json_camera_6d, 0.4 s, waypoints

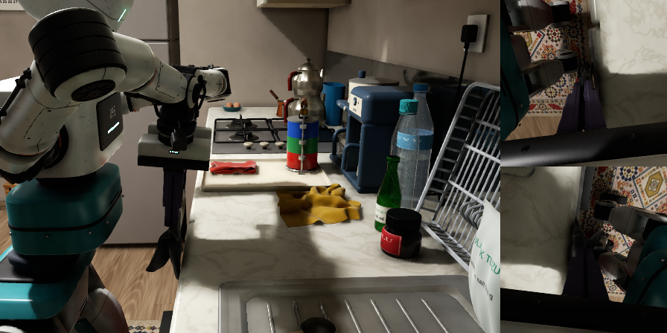R -154 103 900, -11 92 39, -99 -8 -9, 2. L -163 76 991, -11 97 21, 99 9 10, 5. Base. Camera 446, 0 -96 -29
{"right": {"position": [-0.154, 0.103, 0.900], "rotation": [0.053, 0.393, -0.918, -0.992, -0.081, -0.092], "gripper": 0.002}, "left": {"position": [-0.163, 0.076, 0.991], "rotation": [-0.075, -0.223, 0.972, 0.991, 0.092, 0.098], "gripper": 0.005}, "base": [0.000, 0.000, 0.000]}

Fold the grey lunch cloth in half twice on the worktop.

{"right": {"position": [-0.126, 0.107, 0.903], "rotation": [0.033, 0.389, -0.920, -0.993, -0.093, -0.075], "gripper": 0.004}, "left": {"position": [-0.133, 0.080, 0.994], "rotation": [-0.060, -0.218, 0.974, 0.991, 0.101, 0.083], "gripper": 0.004}, "base": [0.000, 0.000, 0.000]}
